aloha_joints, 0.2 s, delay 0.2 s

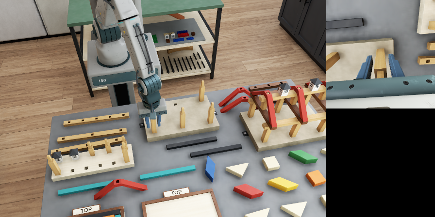R joints -13 34 6 120 -7 26 24, 474 130 932, 0 0 -100, 0 -100 0, 34. Torso joints 610. Base. Camera 1224 60 1816, -68 10 -73, 19 98 -4
[-0.220, 0.601, 0.101, 2.089, -0.129, 0.453, 0.416, 0.31, 0.610, 0.000, 0.000, 0.000]

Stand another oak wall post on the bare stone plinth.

[-0.212, 0.571, 0.109, 2.088, -0.122, 0.484, 0.408, 0.31, 0.611, 0.000, 0.000, 0.000]
